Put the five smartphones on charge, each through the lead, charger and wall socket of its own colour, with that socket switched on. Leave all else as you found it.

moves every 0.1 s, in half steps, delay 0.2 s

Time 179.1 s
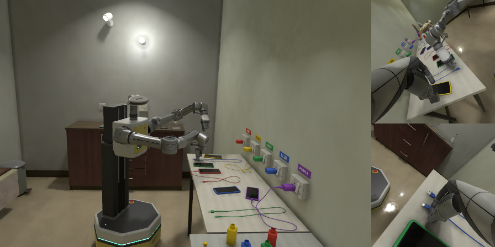C511 R531664731500600497490503599000t519544622i519560623m507547577r489544568e478609643 L545617787502600492480509598000t518461622i519436624m507453580r489456571e481597871

R499472499t500508497
R499480499t501509497i502492496m500501499
Rt501510496i502491495
Rt501511496i502490495r500500499
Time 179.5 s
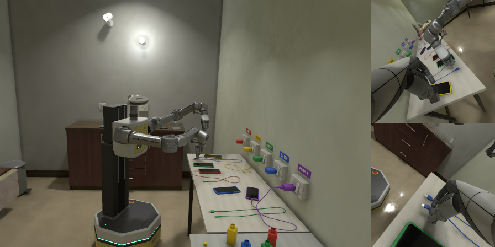C511 R531659732500600497490503599000t519544622i520560623m507547576r489544567e478607643 L545617787502600492480509598000t518461622i519436624m507453580r489456571e481597872

Rt501511495i501489494m500500499
Rt501512495i501488494
Rt501513494i501487493
Rt501514494
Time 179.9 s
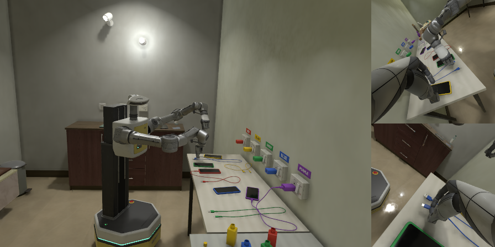C511 R531659731500600497490503599000t519544622i519560623m507547575r489544566e478607643 L545617787502600492480509598000t518461622i519436624m507453580r489456571e481597872

Rt502515493i503486492m500500499r500500499
Rt501515493i503485492
Rt501516492i503485491
Rt502516492i502484490r500501499
